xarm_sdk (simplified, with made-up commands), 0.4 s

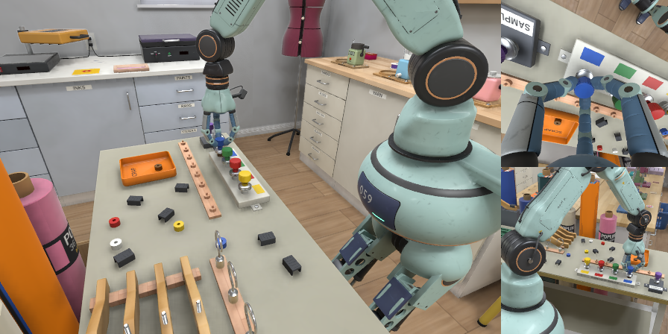R 389 -272 69, 0 0 -100, 1 100 0, 21, tips 0 -19 146, 15 9 146, -15 10 147. Base. Camera 507 478 412, -23 -84 -50, -96 26 1
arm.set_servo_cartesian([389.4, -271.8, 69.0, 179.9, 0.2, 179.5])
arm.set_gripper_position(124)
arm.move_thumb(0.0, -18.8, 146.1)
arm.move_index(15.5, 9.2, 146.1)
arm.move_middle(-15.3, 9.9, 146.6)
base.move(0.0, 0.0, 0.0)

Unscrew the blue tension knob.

arm.set_servo_cartesian([389.3, -272.0, 69.3, 180.2, 0.2, 217.1])
arm.set_gripper_position(151)
arm.move_thumb(0.0, -22.0, 146.2)
arm.move_index(18.1, 10.6, 146.3)
arm.move_middle(-18.7, 11.4, 146.8)
base.move(-0.1, 0.0, 0.0)
